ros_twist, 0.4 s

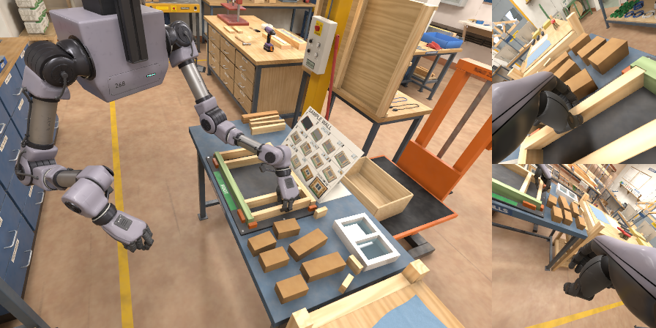R 399 -291 160, 0 0 -100, 87 50 0, 28, tips 15 25 125, 22 68 125, 5 68 125, -11 40 66, -27 38 59. L 617 228 47, 1 0 -100, -86 51 -1, 14, tips 15 -32 124, 22 -61 125, 5 -61 125, -12 -43 56, -28 -40 51. Base. Camera 909 -507 894, -43 64 -64, 79 61 8

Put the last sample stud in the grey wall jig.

right_twist: {linear: {x: 0.000, y: 0.000, z: 0.000}, angular: {x: 0.00, y: 0.00, z: 0.00}}
right_gripper: {position: 0.028}
right_thumb: {thumb_x: 0.000, thumb_y: 0.000, thumb_z: 0.000}
right_index: {index_x: 0.000, index_y: 0.000, index_z: 0.000}
right_middle: {middle_x: 0.000, middle_y: 0.000, middle_z: 0.000}
right_ring: {ring_x: 0.000, ring_y: 0.000, ring_z: 0.000}
right_little: {little_x: 0.000, little_y: 0.000, little_z: 0.000}
left_twist: {linear: {x: 0.001, y: 0.000, z: -0.007}, angular: {x: 0.00, y: 0.00, z: 0.00}}
left_gripper: {position: 0.015}
left_thumb: {thumb_x: -0.007, thumb_y: 0.053, thumb_z: 0.018}
left_index: {index_x: 0.002, index_y: -0.033, index_z: 0.010}
left_middle: {middle_x: 0.000, middle_y: -0.027, middle_z: 0.011}
left_ring: {ring_x: 0.000, ring_y: 0.000, ring_z: 0.000}
left_little: {little_x: 0.000, little_y: 0.000, little_z: 0.000}
cmd_vel: {linear: {x: 0.000, y: 0.000}, angular: {z: 0.000}}
